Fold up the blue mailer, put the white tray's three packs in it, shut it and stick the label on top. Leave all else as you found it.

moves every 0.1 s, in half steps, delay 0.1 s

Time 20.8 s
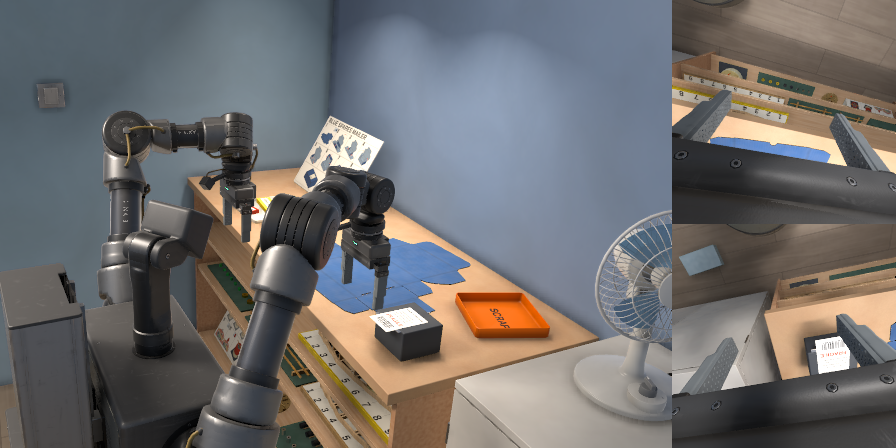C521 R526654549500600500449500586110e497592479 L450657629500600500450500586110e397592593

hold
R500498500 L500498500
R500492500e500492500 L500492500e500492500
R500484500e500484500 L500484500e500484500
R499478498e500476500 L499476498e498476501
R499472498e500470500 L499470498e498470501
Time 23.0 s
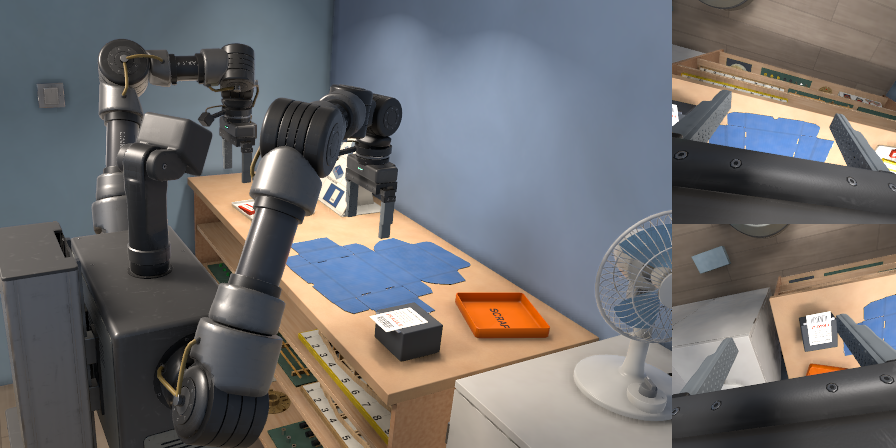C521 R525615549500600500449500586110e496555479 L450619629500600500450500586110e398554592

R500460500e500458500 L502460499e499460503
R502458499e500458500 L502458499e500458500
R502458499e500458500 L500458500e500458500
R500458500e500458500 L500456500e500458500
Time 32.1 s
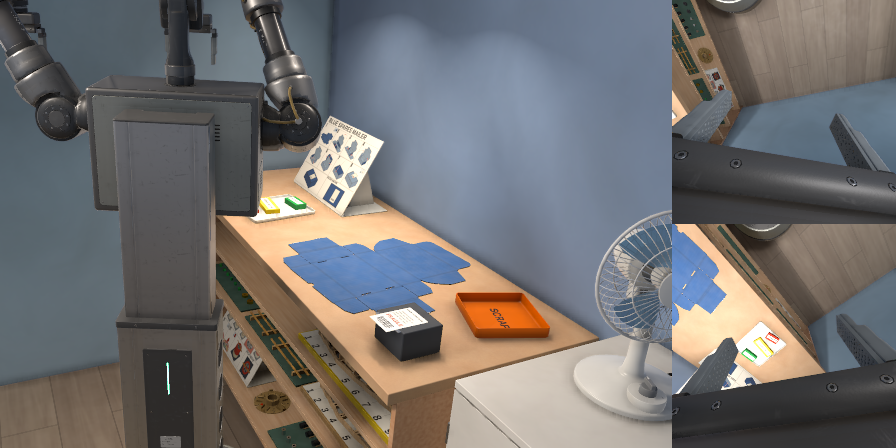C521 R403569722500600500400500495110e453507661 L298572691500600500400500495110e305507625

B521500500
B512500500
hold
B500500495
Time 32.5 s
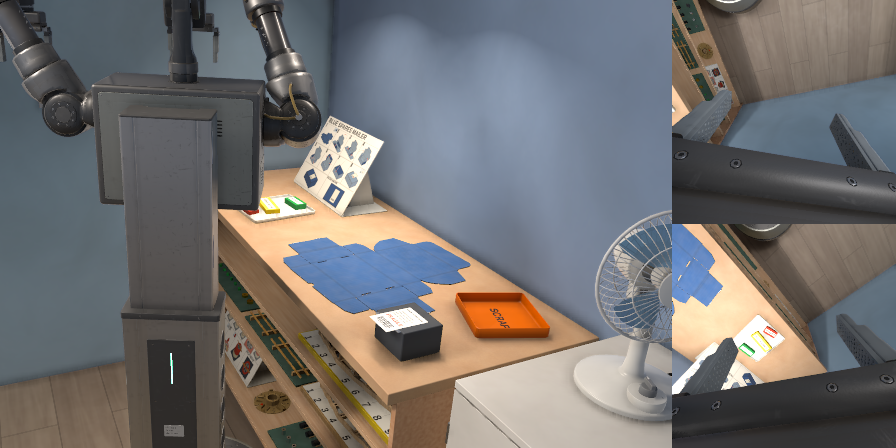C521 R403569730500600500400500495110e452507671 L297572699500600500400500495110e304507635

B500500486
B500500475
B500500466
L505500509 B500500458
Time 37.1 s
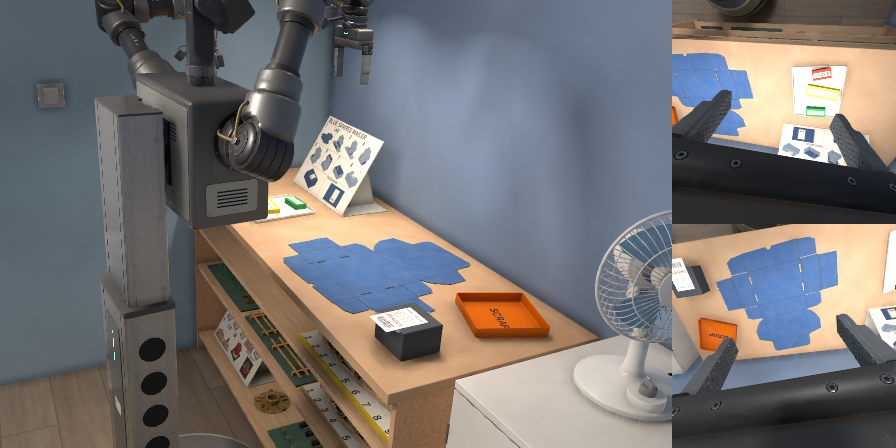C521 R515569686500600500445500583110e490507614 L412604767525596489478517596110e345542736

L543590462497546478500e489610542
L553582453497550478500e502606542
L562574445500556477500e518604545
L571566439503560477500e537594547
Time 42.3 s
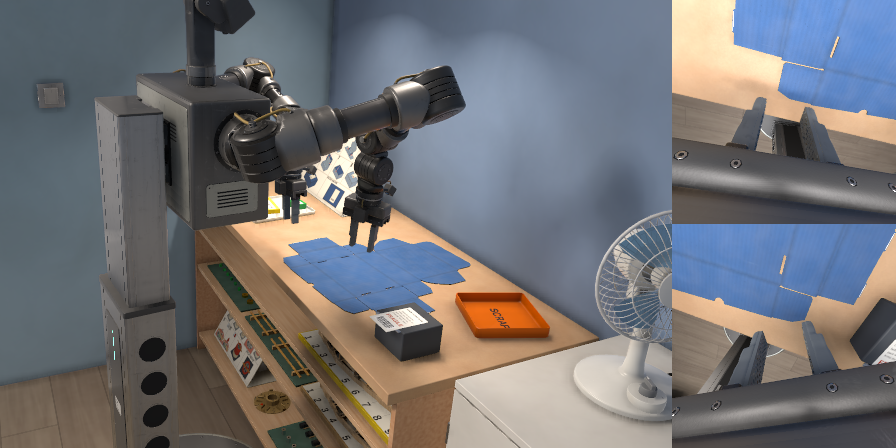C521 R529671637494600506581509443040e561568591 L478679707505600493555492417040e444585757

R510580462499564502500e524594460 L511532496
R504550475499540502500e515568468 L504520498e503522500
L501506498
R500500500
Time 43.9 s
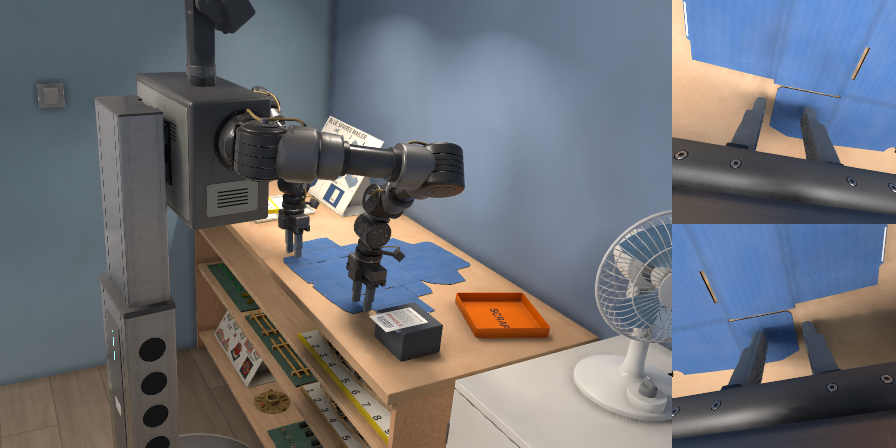C521 R530704631495600507555509417040e564597587 L481704705504600493556492417040e447604753

R499512502 L500512497
L500506500
R498506499
hold
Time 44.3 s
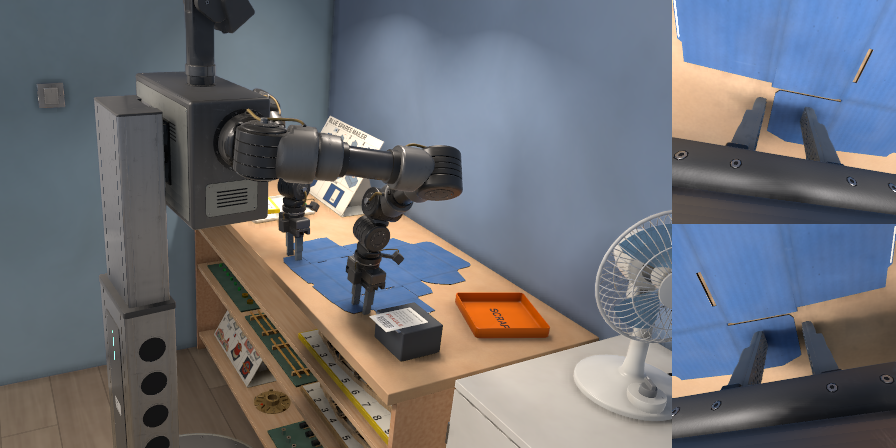C521 R530706632496600507555508417040e563599588 L481706705505600493556492417040e448606753

hold
R496504505 L504502495
R493502509 L505500491
R489502514 L508500486
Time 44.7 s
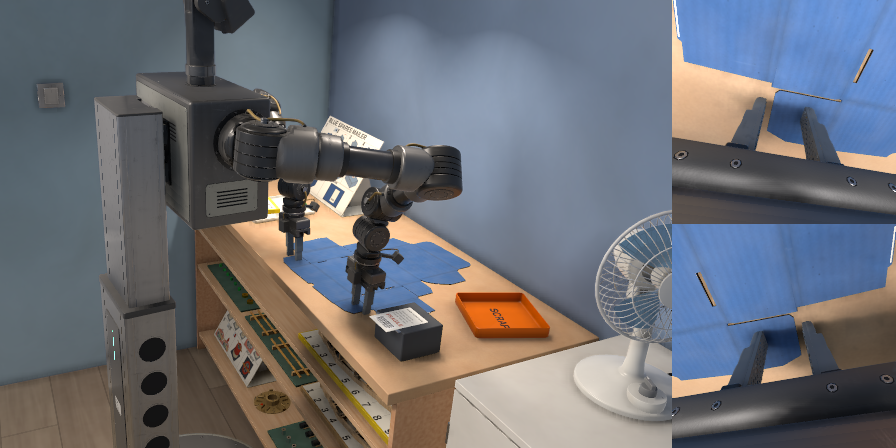C521 R530706632496600506555508417041e563599589 L482706705504600494556492417040e448606753

R489500514 L508498486
R491494511 L507494491
R493486509 L506484492e507482501
R491474511 L509472489e506478502
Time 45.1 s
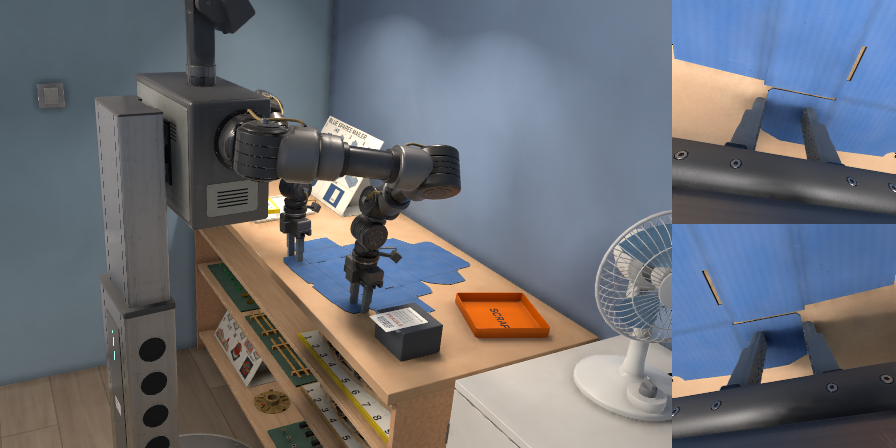C521 R529705633496600506555507417041e563598591 L482705703504600494556493417041e450604752

R490464515 L511462483e506476502
R485456522 L516456477e512474497
R481456531 L521456471e523470490
R476460537 L524462463
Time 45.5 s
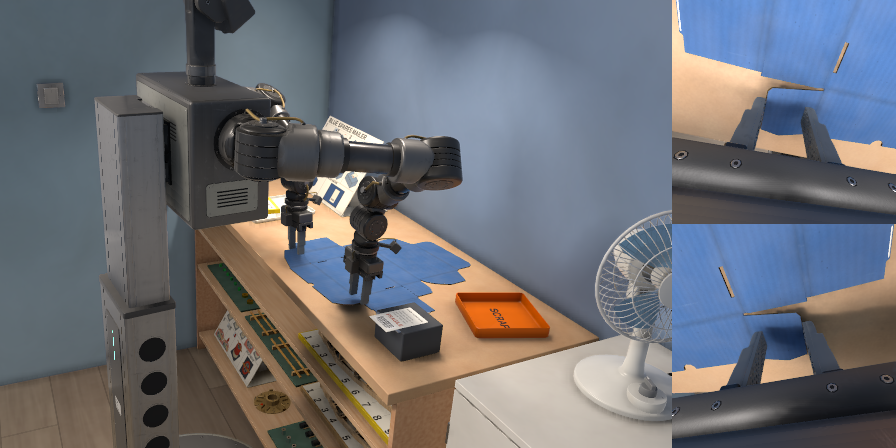C521 R528697635496600505555507417042e562592593 L484697701504600494556493417041e454598750

R476470537 L524472463
R492500514506500505500 L507502488492502497500
R511528483508500506500 L488530518491502495500
R527536460512500507500 L472536542488500493500
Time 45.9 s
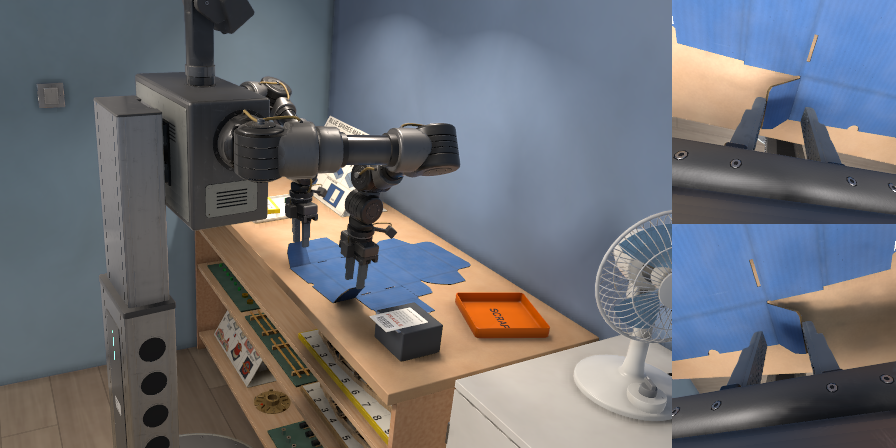C521 R526692638496600506555507417041e562589596 L486692698504600494555493417041e456596749

R533528449514500508500 L466530552486500492500
R523530462514500508500 L476530537486500492500
R504536488512500507500 L491536508487500490500
R493528512508500506500 L506528487491500493500
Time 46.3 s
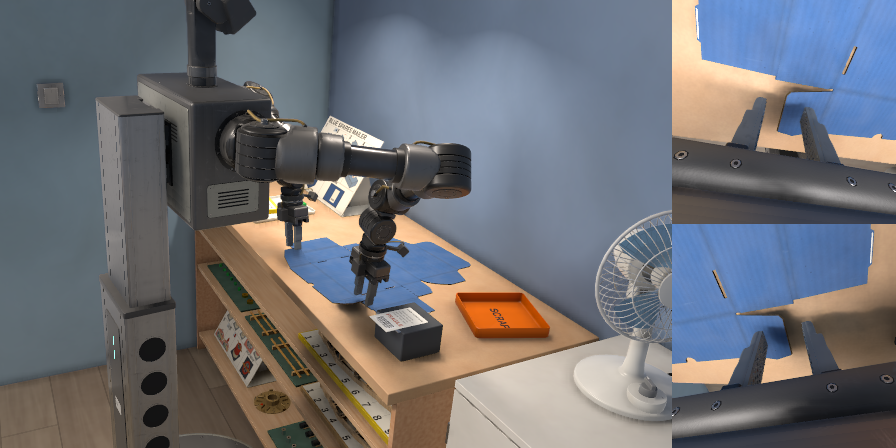C521 R531699630491599514555517418040e566596577 L480699707509599486555483418040e439602758

R488512524506500505500 L516512480
R486494524505500504500 L517494478497500498500
R486480517505500504500 L515480478495500496500
R486468517508500503500 L512468479491500495500e500482503
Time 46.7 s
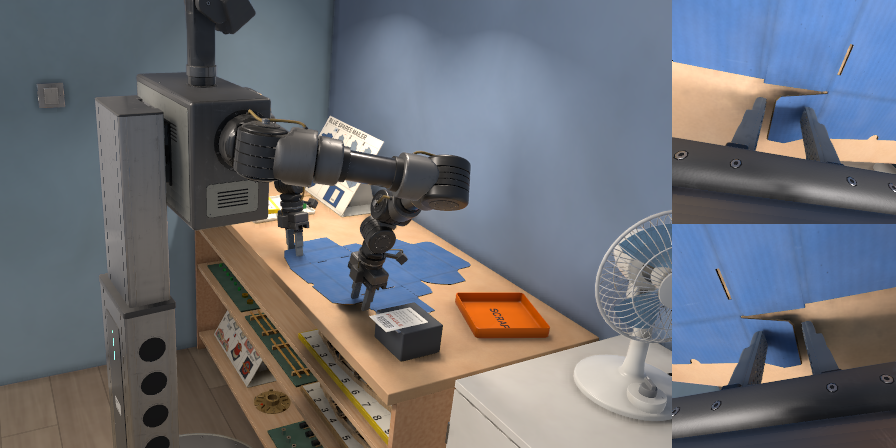C521 R529703634487597519554523419040e565600577 L483702703512597481554477419040e438606758

R485462522511500506500 L512462479489498494500
R482462526512500507500 L516464474489500491500
R478466531511500509500 L521466468488500493500
R476472537513500510500 L526470464486500492500
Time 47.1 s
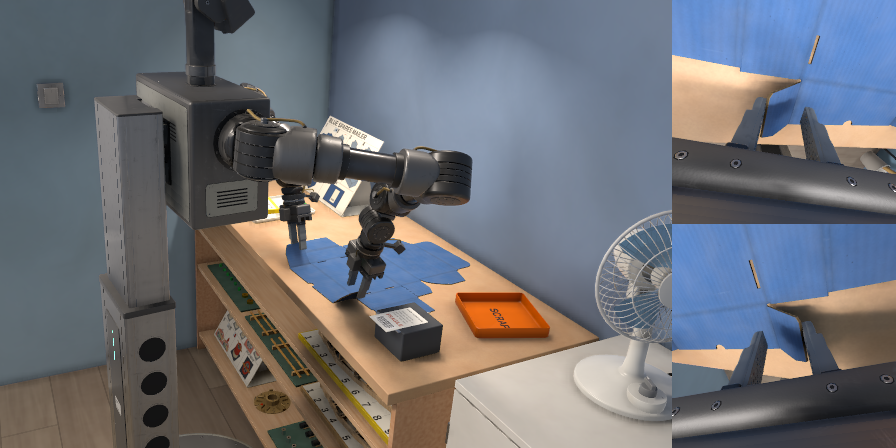C521 R526695638483595526553531421040e566597575 L486695698517595474553469421040e438602759

R473478540515500510500 L527476460485500490500
R473486540517500511500e500510497 L527486460485500490500
R476494537515500510500 L526494462485500490500
R477502535512500507500 L523502465487500490500
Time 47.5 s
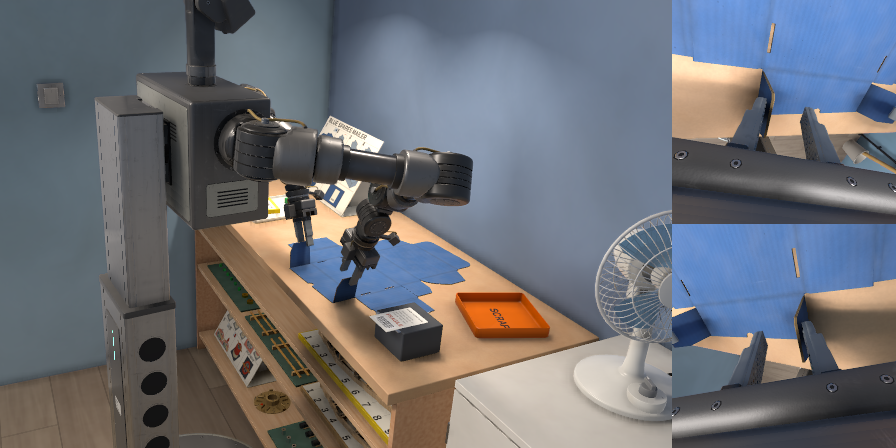C521 R520690647476590537550544425040e566599575 L492690689524590463550456425040e438605758

R477510535509500507500 L522510466491500493500
R477520533 L522520466
R479526529 L519526469
R484530523 L514530476e525520482
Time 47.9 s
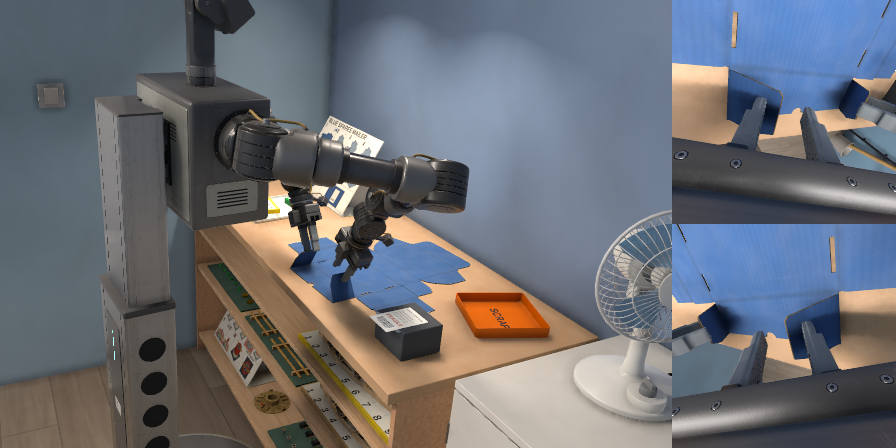C521 R514693655472587541548550428040e564605580 L497692682527587458548450428040e442611755

R488532518 L512532482e520516485
R492534514 L508532486e511522486
R494530508 L505532491
R498520503 L502520497
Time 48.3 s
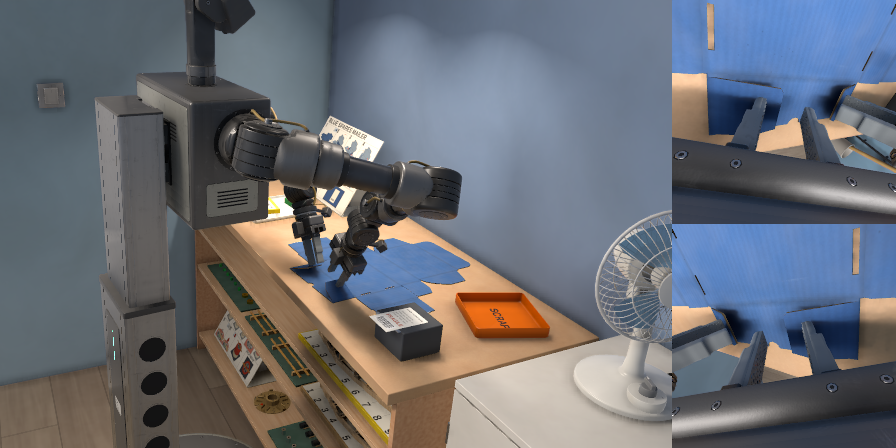C521 R512699658472587541548550428040e562609583 L499698678527587458548450428040e445614752

R499502502 L501502498
R499476502 L501476498
R501448498 L499446502
R514426486 L492424519
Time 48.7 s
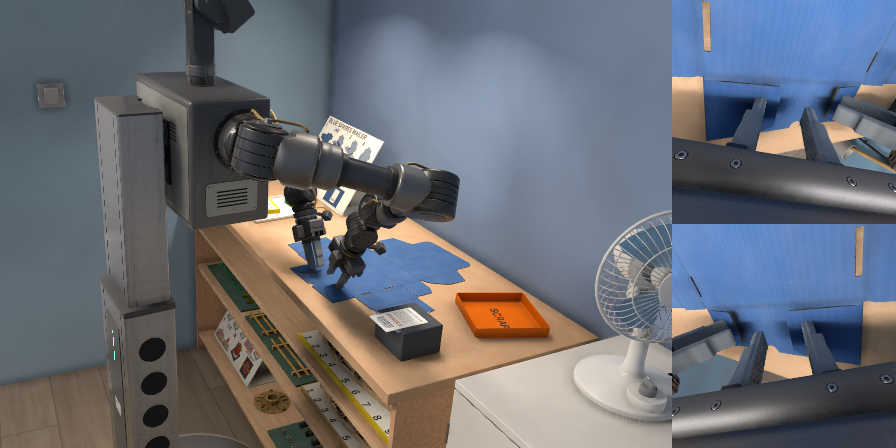C521 R512699659472587541548550428040e562609584 L499699677527587458548450428040e445614752

R527420473e519428467 L487420536
R552434477497500498500e515432468 L499436556503500502500
R573456489492500494500e508442483 L518458573508500506500
R589482504486500492500 L538482581513500510500
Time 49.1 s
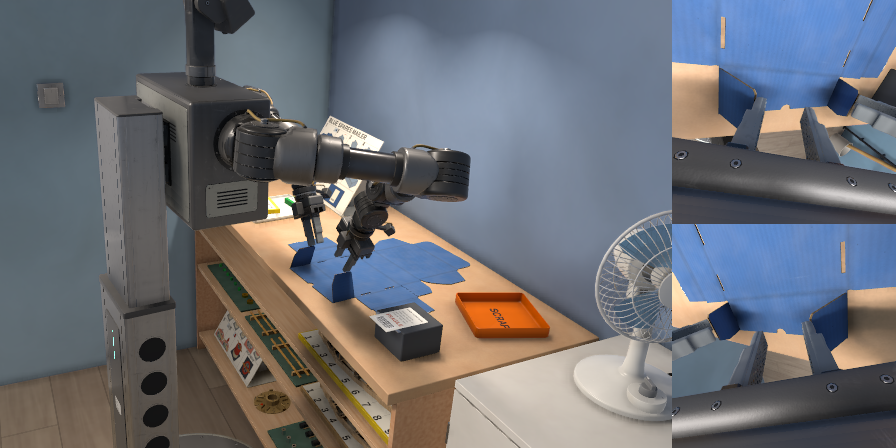C521 R518683655473587541548549427040e566596578 L498683685527587459548451427040e441602757

R597498511483500489500 L548498584516500512500e532458489
R598504512483500489500 L551504584517500511500e542464482
R597504513482500488500 L551504584517500511500
R598508512482500488500 L548508584518500512500
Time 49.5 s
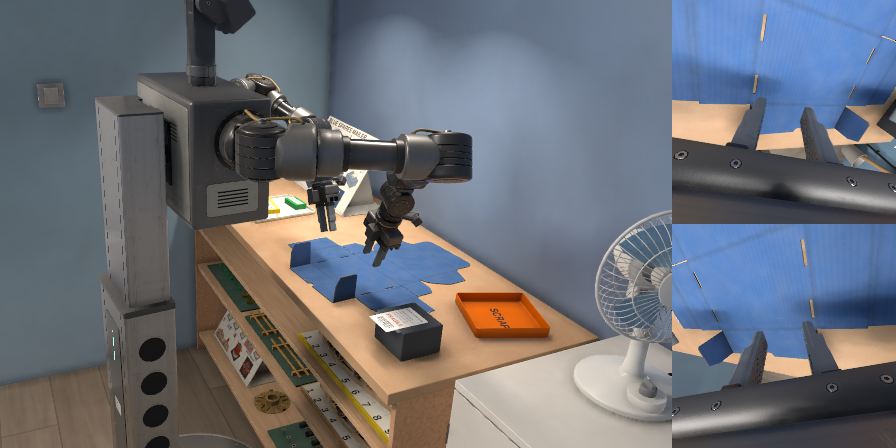C521 R538681656480593531551537423040e565588581 L508681703520593469552463423040e446593756

R594514511482500488500 L546514583518500512500
R592528510482500488500 L545528582520500511500
R589540507484500488500 L542540579518500509500
R587548506484500488500 L539548577517500511500
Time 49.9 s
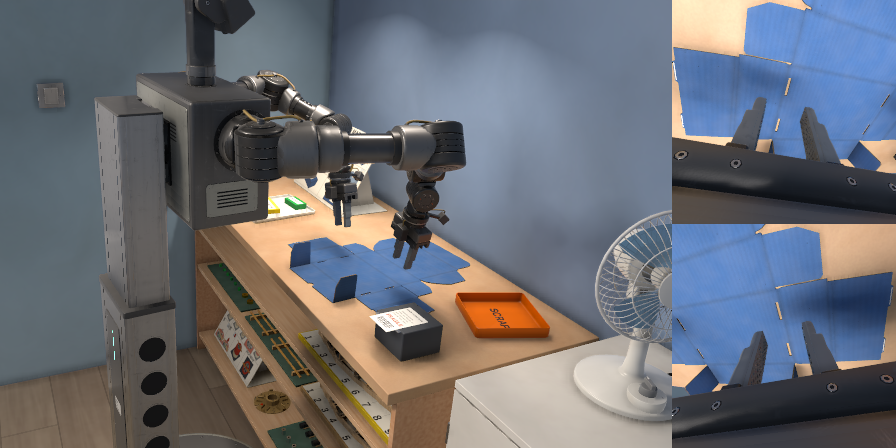C521 R562686659488598516554520418040e562587596 L519686723511598483554480419040e459591747

R580546505484500488500 L534546570517500511500
R547528505489500491500 L522528543513500506500
R514510501 L509510515
hold
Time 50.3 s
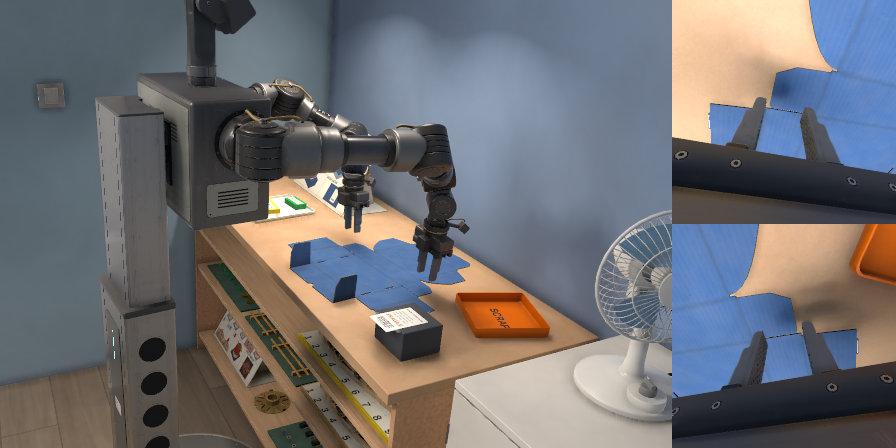C521 R575693660494600507555509417040e558591605 L525693735505600492555491417040e467594740

hold
L498500499500500500500
hold
R503502500
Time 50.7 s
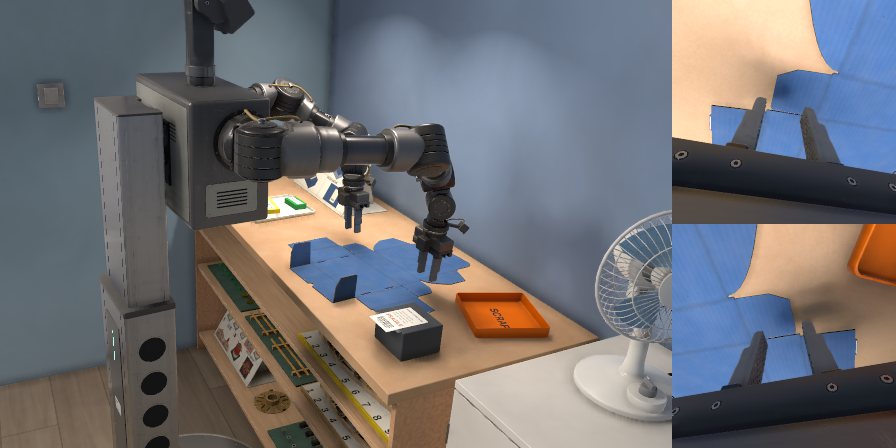C521 R575693660495600507555509417040e558591606 L525693735505600493555491417040e467595740

R503502500 L500500500
hold
hold
hold
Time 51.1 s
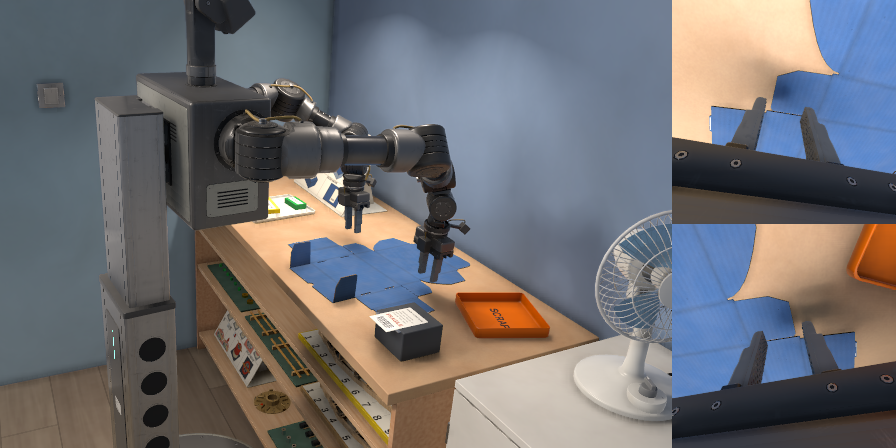C521 R575694660495600507555509417040e557592606 L525693735505600492555491417040e467595740

R497522500 L500522500
R496542502 L498542499
R495548503 L498548499
R498540503 L501540498
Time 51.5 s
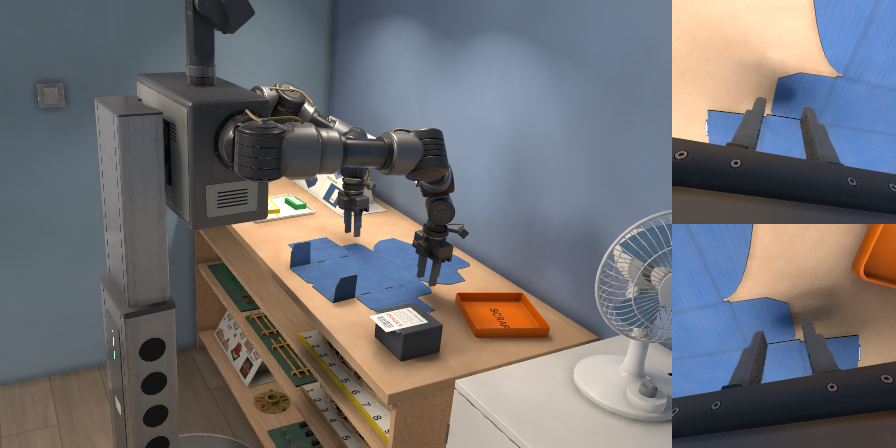C521 R575698660495600507555509417040e557595607 L525698735505600492555491417040e468598739

R497530500 L501530496
R498520503 L501520496
R498512503 L502512497
R498508503 L502508497
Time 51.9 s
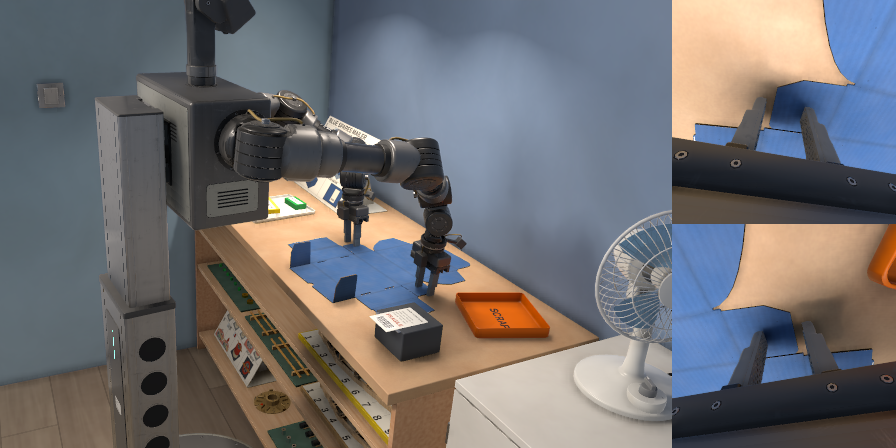C521 R574705661495600507555509417040e555601609 L525705735505600492555491417040e469603736

R495504506 L505504494
R491504511 L506502489
R490504515 L508502486
R490502515 L507500488
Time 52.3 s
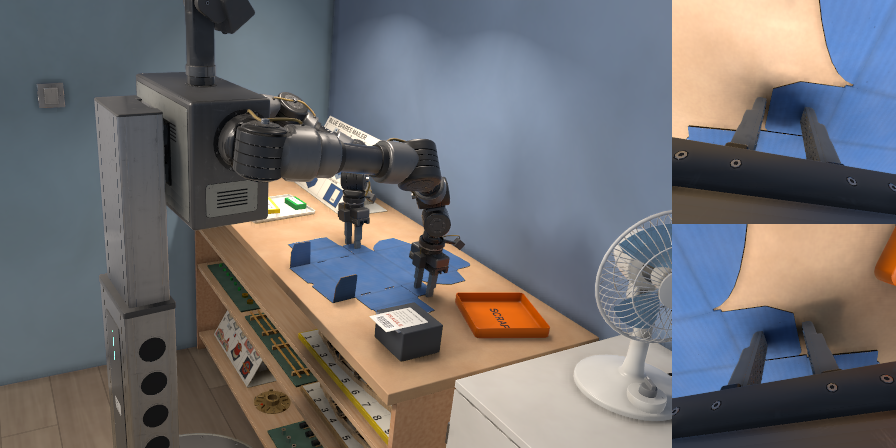C521 R574706661496600507555508417041e554601610 L526706733505600493555491417040e470604735

R491496511 L506494492
R491488511 L506486492
R492474514 L509474489
R488462516 L510462485
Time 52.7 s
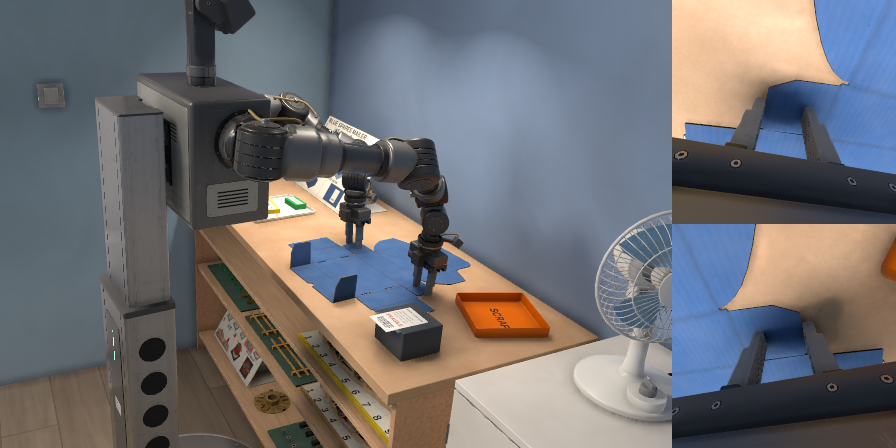C521 R573705662496600506555507417041e554601611 L527705733504600494556492417041e470603735

R483456522 L513456477
R479456529 L518456471
R474462538 L524462463
R474474538 L524472463
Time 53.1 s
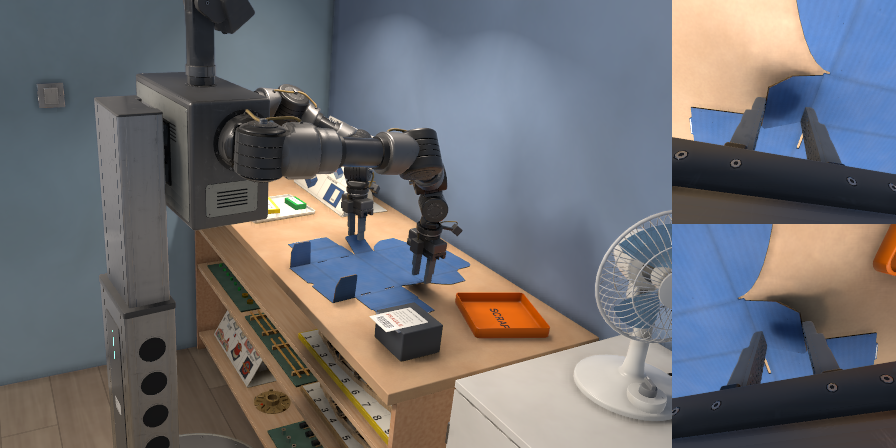C521 R571695666497600506555507417041e554593613 L529694729504600494556493417041e472596734

R490504513506498505500 L507504488494502498500
R511532483508498506500 L488532518492502497500
R526538457511500509500 L471540543489500494500
R533530449513500510500 L464530551486500492500e450516553
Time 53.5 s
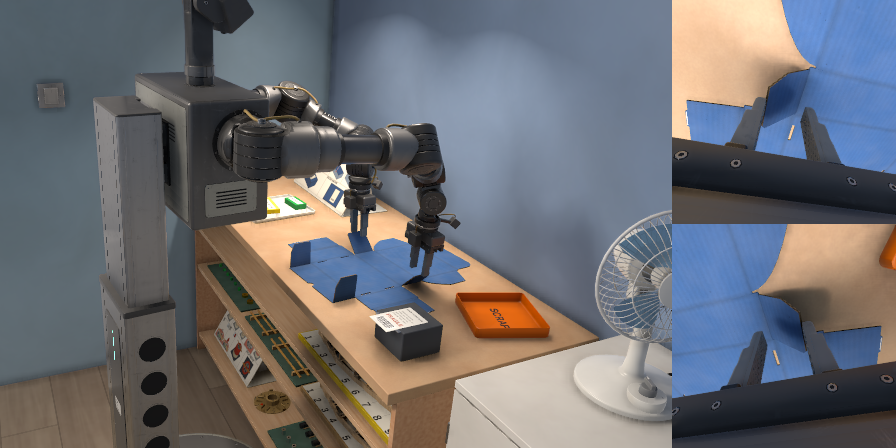C521 R571695665495600508555510417040e556595607 L528695730505600492555490417040e468598738

R524530463514500508500 L473530537486500492500e458518536
R503534490512500507500 L491534508486500492500e480528512
R490526513508500506500 L508526486491500493500
R485514522506500505500 L515514478495500496500
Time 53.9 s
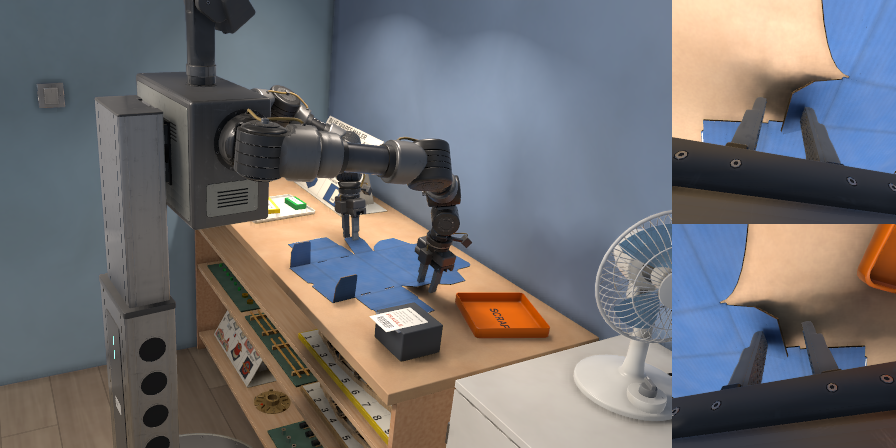C521 R575702660489598517554520418040e558600601 L524702735511598482554479419040e463602742

R486496524 L517496478497500498500
R485482519503500502500 L513482480495500496500
R485468519509500505500 L511468480494500495500
R485460522512500507500 L512460479489500494500
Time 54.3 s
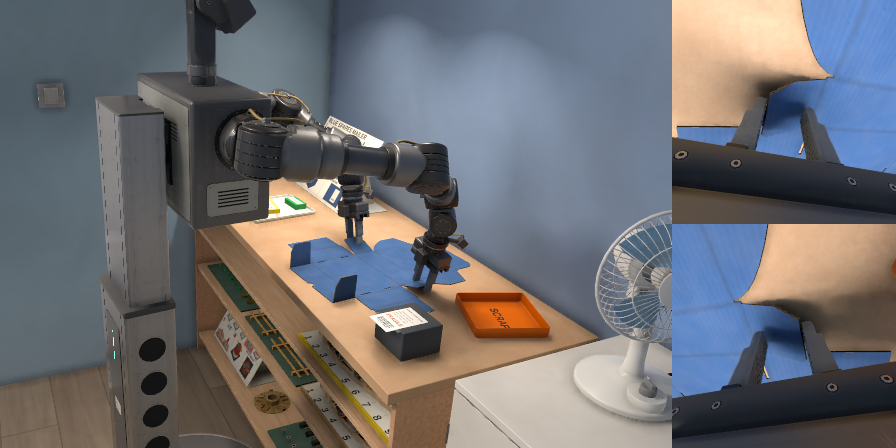C521 R572701664486597520554524419040e559599601 L528700731514597479553475419040e463601742

R482460526511500509500 L518460474488500493500
R481466531511500509500 L522466469488500493500
R476472537514500508500 L524472463486500492500
R473476540515500510500 L525476459485500490500
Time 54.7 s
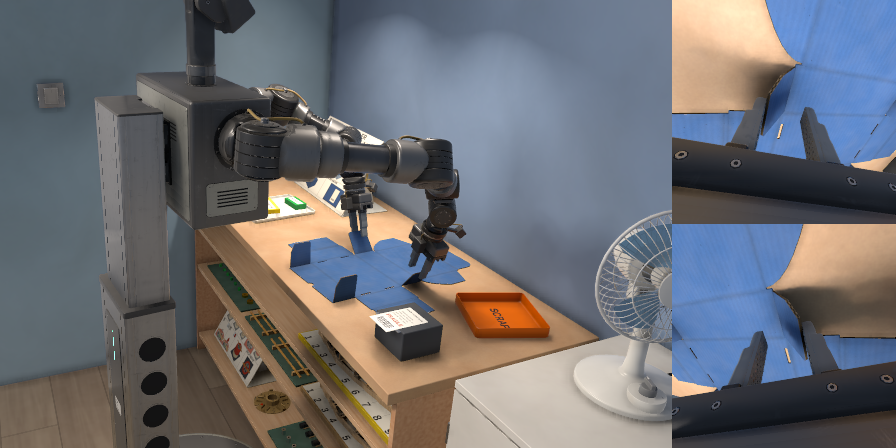C521 R568693669481594528552533421040e560597599 L531693726518594472552467421040e462599743

R473486537515500510500 L524486460485500490500
R476494537515500510500 L524494463486500489500
R476504537513500510500 L524502463487500490500
R476512537509500507500 L523510465489500494500
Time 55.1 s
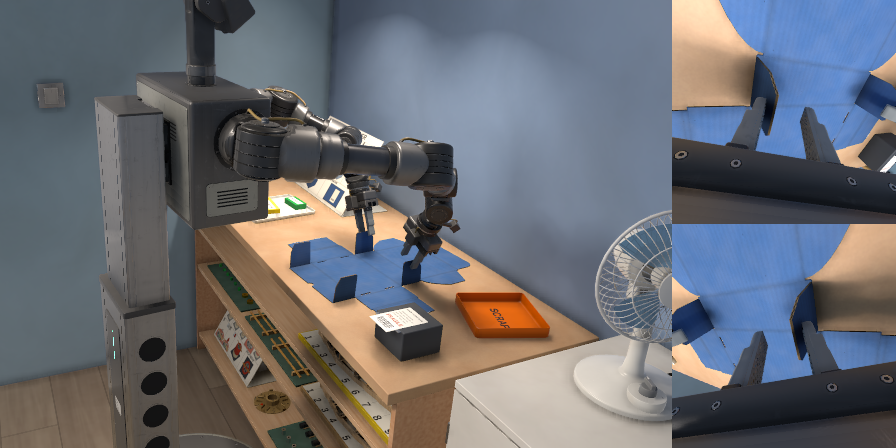C521 R563690678475589538549545426040e560599598 L536690717525589462549455426040e462601744

R477520533 L522520466
R480524528 L521526471
R484530523 L517530475
R488532518 L512530482
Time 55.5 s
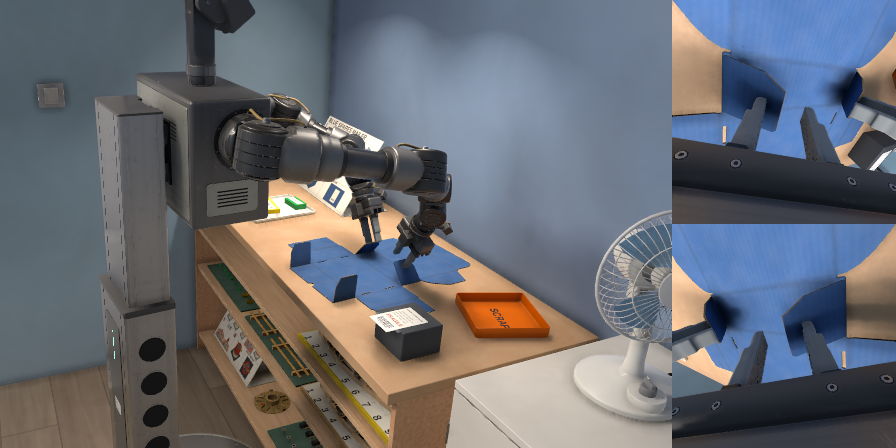C521 R558695686472587541548550428040e556605605 L542694709527587458548450428040e466607738

R492532514 L507532488
R493530509 L505532491
R496520505 L501520496
R499504502 L501502498
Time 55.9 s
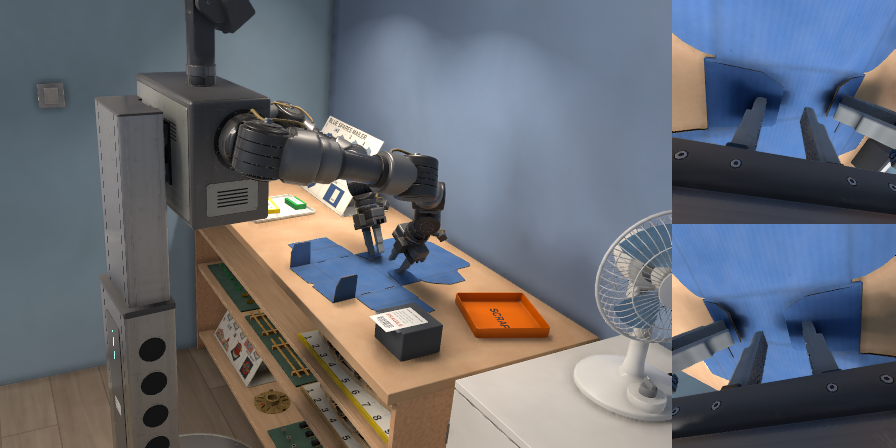C521 R556700688472587541548550428040e553609608 L543700707527587458548450428040e468610735

R499478502 L501478498
R500448497 L497448500498500499500
R506422477 L482422513
R506416451 L457414525500500500500
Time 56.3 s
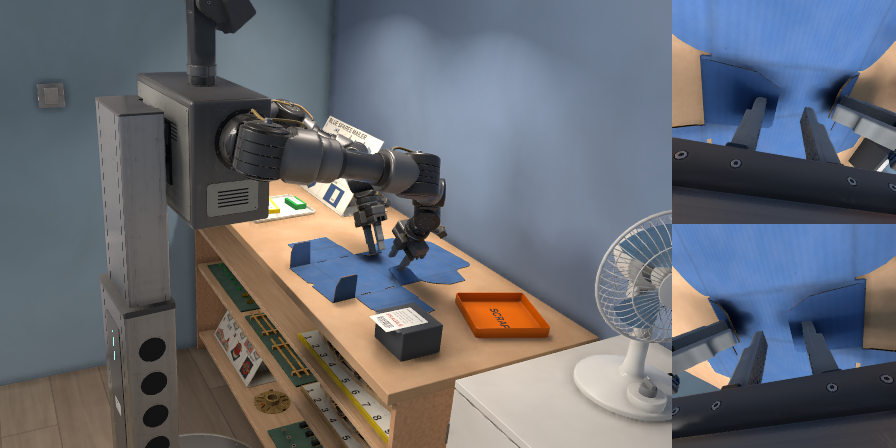C521 R556694688472587541548550428040e557602603 L543693708527587458548450428040e465605740

R503434426495500496500 L431434532506500505500
R498462406486500492500 L413462533513500510500e445452553
R493484397483500489500 L403484532517500511500e444462548
R489498392480498489500 L397498533518500512500e445470540
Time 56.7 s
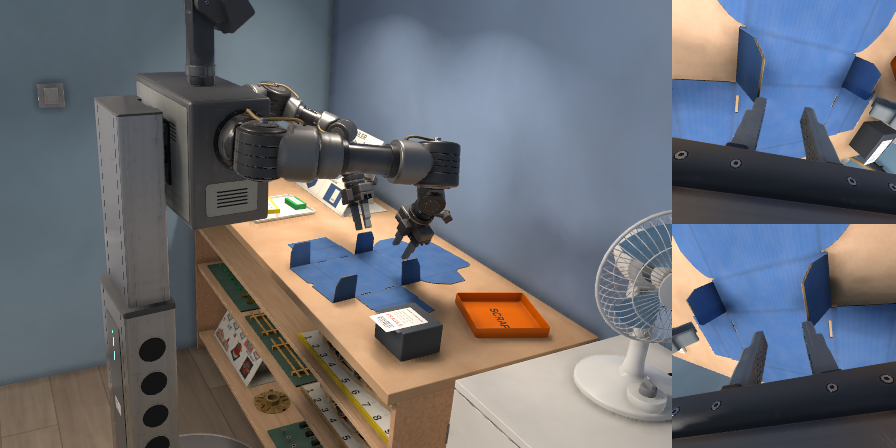C521 R557682673476589538549545425040e563594591 L530682713525589463550455426040e455596750

R490506390479498488500 L394506536519500515500
R498512391478500485500 L399512540519500515500
R519526400478500485500e504486463 L415526555519500515500
R540540409479500488500e503496477 L431540570522502515500
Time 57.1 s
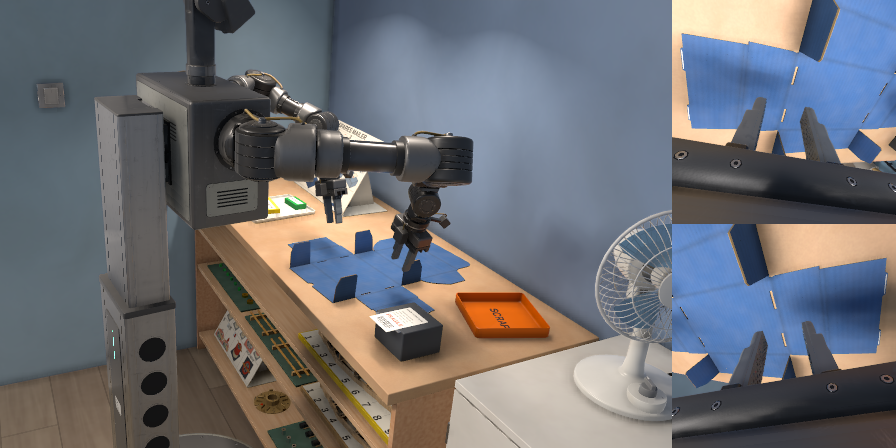C521 R555683650485596524553529420040e566589577 L508682721516596476553471421040e443591757

R552552416479500488500e501506486 L444552580522502515500
R554550426480500489500 L453550578517500514500
R533532455488500493500 L470532548511500509500
R511510483495500496500 L489510517
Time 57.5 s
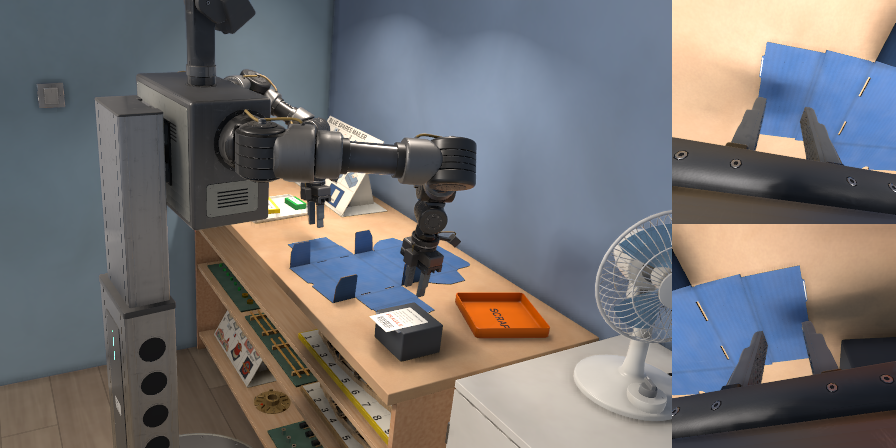C521 R565692631493599510555512417040e567590573 L495692737506599490555488417040e439593759

hold
hold
hold
hold
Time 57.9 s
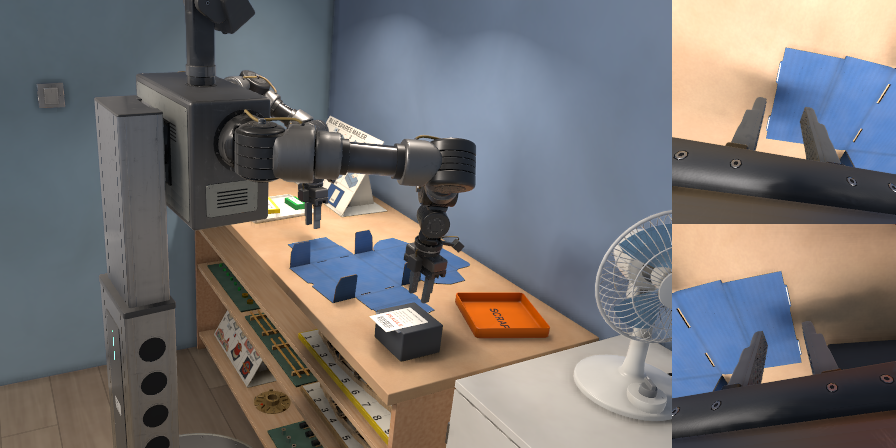C521 R566694629495600507555509417040e567590573 L493693740505600492555491417040e439593759

L503500500
R499498502
hold
hold
